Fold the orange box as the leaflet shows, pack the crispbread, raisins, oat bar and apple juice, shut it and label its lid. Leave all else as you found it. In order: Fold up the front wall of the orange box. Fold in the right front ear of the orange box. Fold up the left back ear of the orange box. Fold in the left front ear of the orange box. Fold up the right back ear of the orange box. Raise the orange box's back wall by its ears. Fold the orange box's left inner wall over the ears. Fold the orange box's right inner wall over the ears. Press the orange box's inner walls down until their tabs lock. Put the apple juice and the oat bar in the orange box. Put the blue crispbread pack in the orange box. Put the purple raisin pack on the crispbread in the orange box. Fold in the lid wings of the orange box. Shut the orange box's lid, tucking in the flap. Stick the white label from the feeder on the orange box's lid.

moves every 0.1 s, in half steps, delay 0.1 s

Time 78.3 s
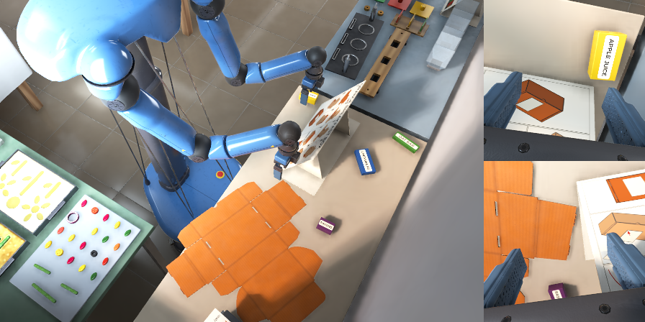C560 R536834432500600500553500585094e460799432 L567847526500600500553500585094e490810524

hold
E491504
E469513
E437526
E404539
E378550
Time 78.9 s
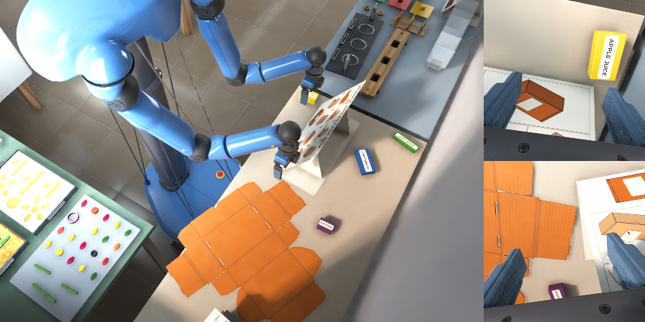C560 R536834432500600500553500585094e460799432 L567847526500600500553500585094e490810524

E364556
E363557
E375552
E399541
E433527
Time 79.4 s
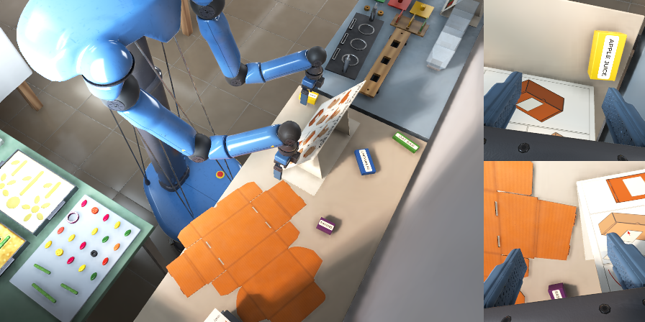C560 R536834432500600500553500585094e460799432 L567847526500600500553500585094e490810524

hold
hold
hold
hold
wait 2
R493502498499496499500 L494500491
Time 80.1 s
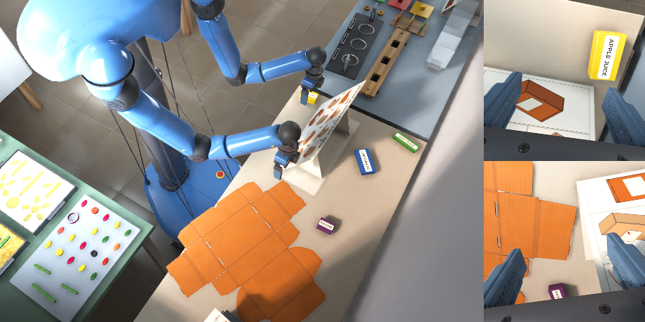C560 R536834432500600500553500585094e460799432 L567847526500600500553500585094e490810524

R456522492496474496500 L471504453499500499500
R417542486492448494460 L445506409497502497500
R398548482489438491460 L429506390
R397548483489438491460 L428506389499502496500
R398550484489438491500 L431508389497502497500
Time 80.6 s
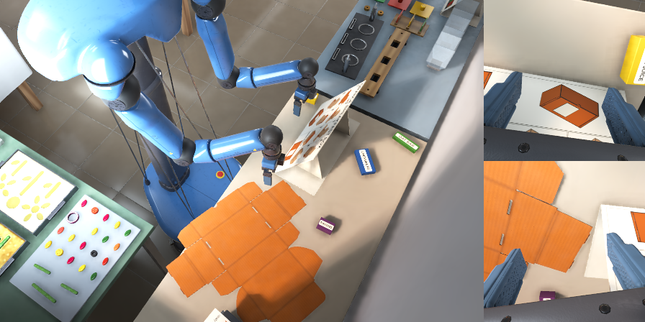C560 R521841429505600495523503597093e442808433 L557848510501600499554500584094e480812522

R403552486489436491460 L434508389496504499500
R403552486489436491460 L435510387497504497500
R403550486489438491460 L432510387497502497500
R401550484489438491460 L432508387494502497500
R400550486489438491460 L432508387
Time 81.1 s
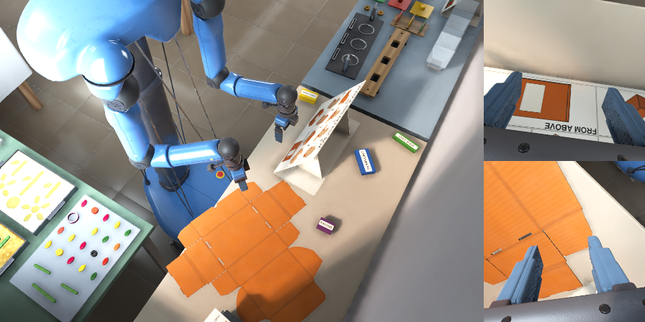C560 R496854425517598492470513595054e404812433 L540851482505600498556499583094e471812523

R401550487489438491465 L432508387496502499500
R408546489489442491500 L432508387497502497500
R445528495493464496500 L434508386497502497500
R483508500 L438508387496502499500
R501500499 L456510395496504499500
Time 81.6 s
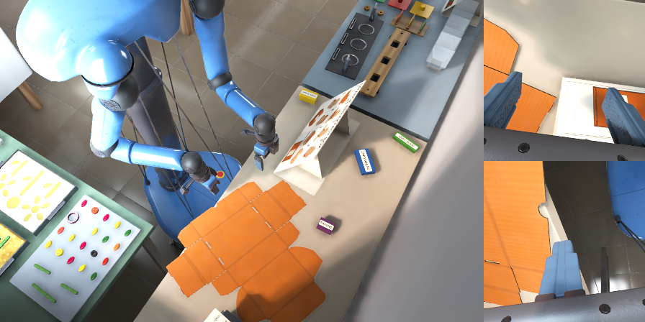C560 R469867422529596495426526562000e374803441 L519853448508600496558499582094e474812517

L480510402496504499500
R501500499500500500500 L515510415496502499500
L548510429497502497500
L574512439497502497500
L584510449496502499500
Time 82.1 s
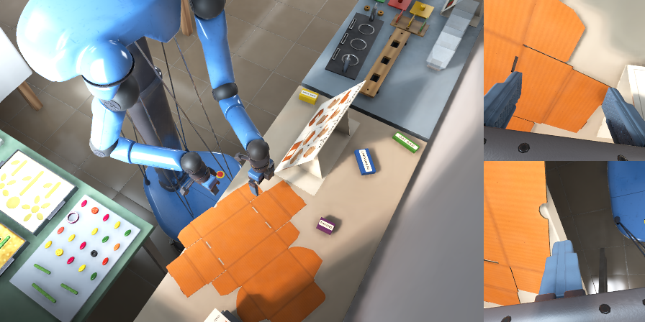C560 R469867422529596495425526561000e374803441 L518856423510599493560499580094e480808500

L556506471
L519500490499500499500
hold
L500498500
hold
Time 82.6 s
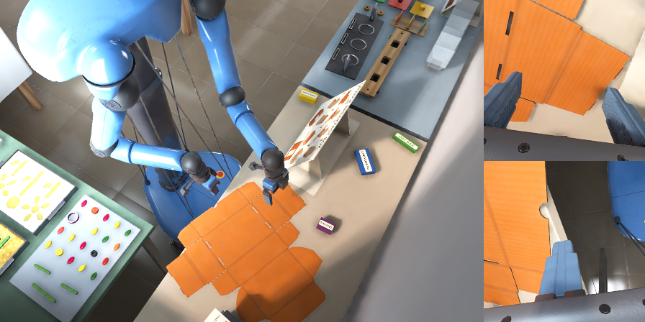C560 R469867422529596495425526561000e374803441 L530858416511599492560500580094e486805492

B500500499
B501498490
B503495473
B504492456
B505490445
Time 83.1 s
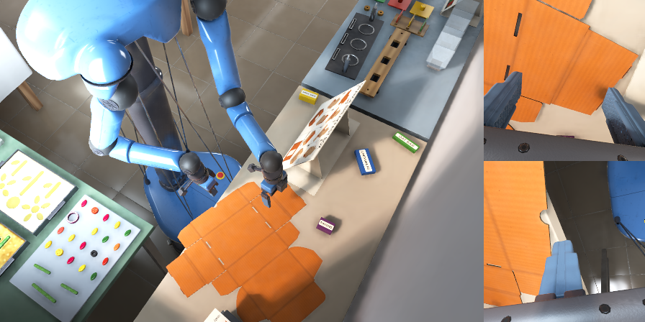C560 R468867420529596494427526563000e373803442 L528858414511599491562500578094e486805489

B505489442
B504490447
B503492458
B502496474
hold
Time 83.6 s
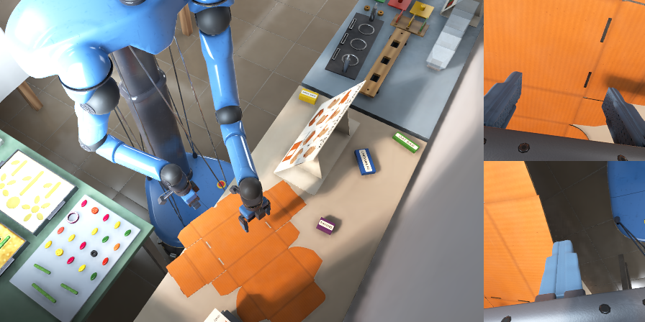C560 R451868406527596489442526577000e363803447 L508858386509599490577500563094e484805471

hold
hold
hold
hold
R498500496 L497540498
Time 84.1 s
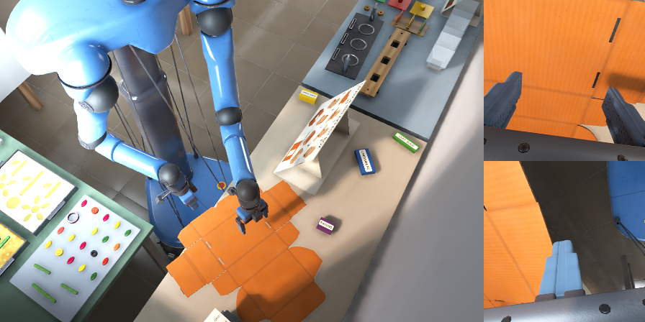C560 R450867406527596488443526578000e362803448 L507858386509599489578500562094e484805470

L498578499
L500576500
R502500501500498500500 L502554501
L500534500
L500522500
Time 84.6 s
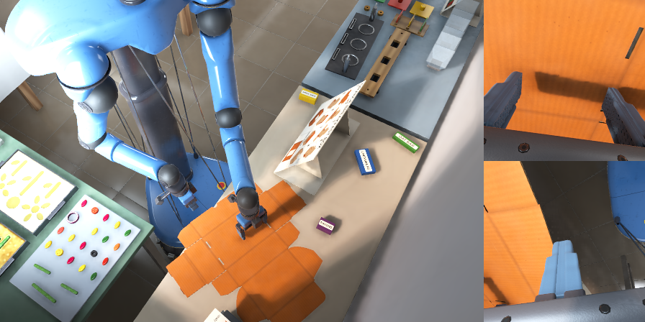C560 R450867405527596488443526578000e363803448 L507873385509599489578500562094e484805469

hold
hold
hold
hold
hold
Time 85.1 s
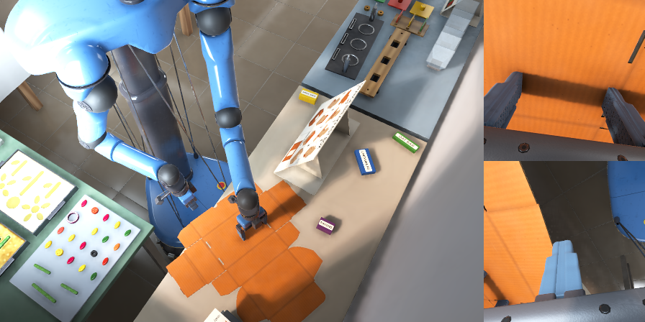C560 R449867406527596488442526578000e363803448 L507874385509599489578500562094e484804468

R501500498
R502500497
hold
hold
hold
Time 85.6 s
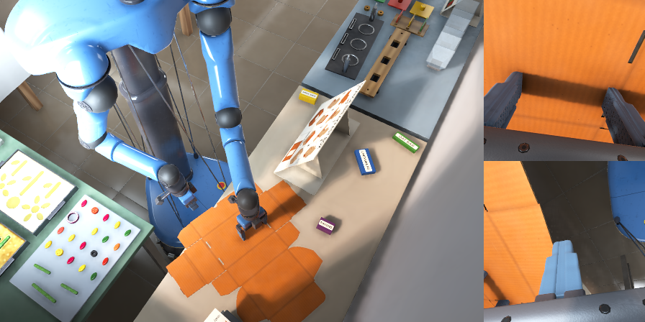C560 R450867405527596488442526578000e363804448 L507874385508599489578500562094e484804468

R507548492487504490500 L500516500
R511588486476506481500
R516578477480504483500 L500518500
R522544471487502490500
R517492480
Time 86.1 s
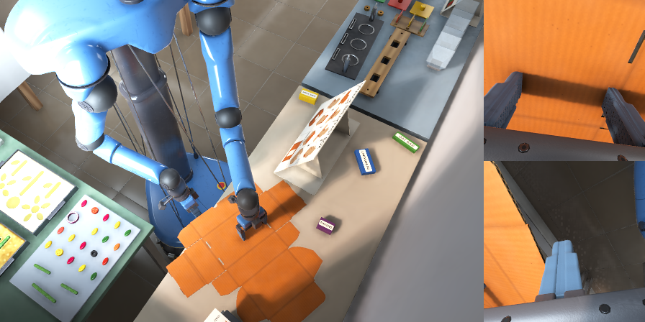C560 R452881403536590476448540575000e361803446 L507874385509599489578500562094e484804468

R509446489498500499500
R511428486
R521430473
R532438459502500501500
R542448451505498503500
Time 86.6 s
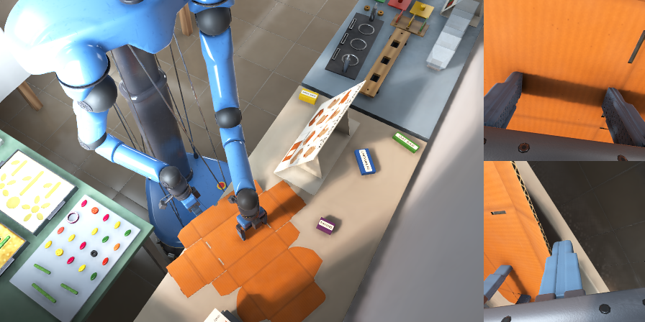C560 R456867397537589474448543574000e363804447 L507874385509599489578500562094e484804468

R549464443509498505500
R552480438510500506500
R550498437511500509500
R548514440511498509500
R537520455508498507500
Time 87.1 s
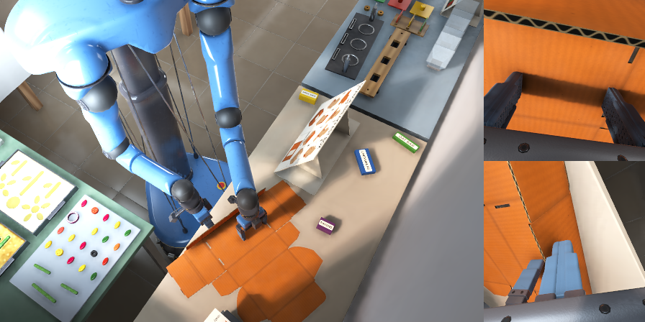C560 R468861382531593482445533577000e383811441 L507874385509599489578500563094e484804468

R523520470
R518518478502500501500
R513516482
R510510487
R501504491500500500540
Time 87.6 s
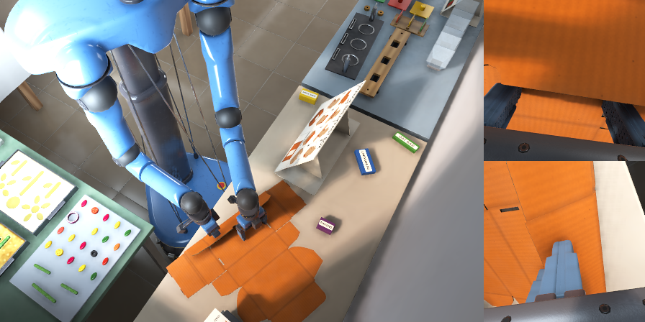C560 R472865377529595486444529578000e393812434 L507874385509599489578500563094e484804468

R466492498500500500540
R427484505500500500540
R405494510502498501540
R399510509503498502540
R401526505506496501540
